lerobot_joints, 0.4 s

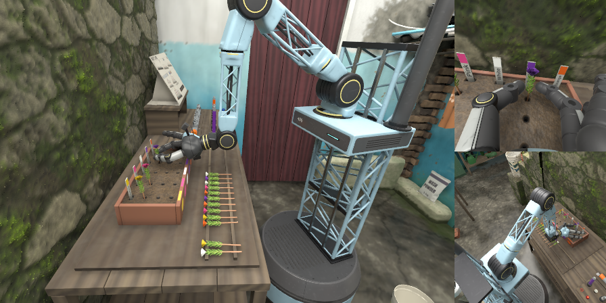R joints 3 52 0 127 13 -72 85, 783 -106 123, 92 -28 -29, -27 -96 8, 20, tips 0 -23 176, 30 122 160, 0 21 178, -30 122 160. Torso joints 549. Camera 812 753 553, -31 -84 -44, -94 33 4
{"j1.pos": 3.2, "j2.pos": 51.8, "j3.pos": -0.5, "j4.pos": 127.2, "j5.pos": 13.3, "j6.pos": -72.2, "j7.pos": 85.5, "grip.pos": 13, "thumb_x.pos": 0.0, "thumb_y.pos": -22.5, "thumb_z.pos": 175.6, "index_x.pos": 30.3, "index_y.pos": 121.6, "index_z.pos": 159.6, "middle_x.pos": 0.0, "middle_y.pos": 20.6, "middle_z.pos": 178.1, "ring_x.pos": -30.3, "ring_y.pos": 121.7, "ring_z.pos": 159.8, "t1.pos": 548.9}

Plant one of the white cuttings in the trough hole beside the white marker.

{"j1.pos": 3.7, "j2.pos": 46.8, "j3.pos": 0.4, "j4.pos": 132.3, "j5.pos": 13.0, "j6.pos": -68.3, "j7.pos": 85.7, "grip.pos": 13, "thumb_x.pos": 0.0, "thumb_y.pos": -22.1, "thumb_z.pos": 175.5, "index_x.pos": 30.3, "index_y.pos": 124.7, "index_z.pos": 157.4, "middle_x.pos": 0.0, "middle_y.pos": 20.1, "middle_z.pos": 178.0, "ring_x.pos": -30.3, "ring_y.pos": 123.3, "ring_z.pos": 157.9, "t1.pos": 549.1}
